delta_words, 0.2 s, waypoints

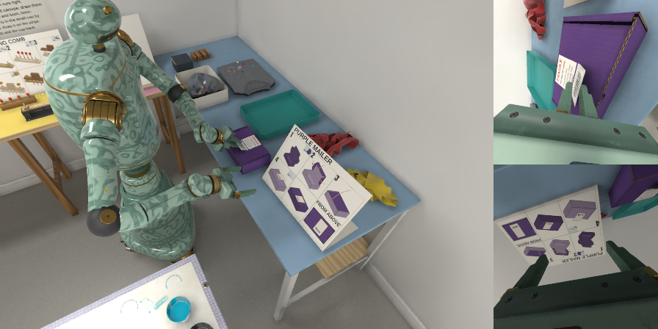R -5 864 671, 81 38 44, -47 -2 88, 110. L -41 968 971, 67 65 36, -57 76 -31, 14. Base. Camera 1058, 0 76 65, 100 0 0

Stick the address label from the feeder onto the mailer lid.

R right 0 L up 1 tipaway 0
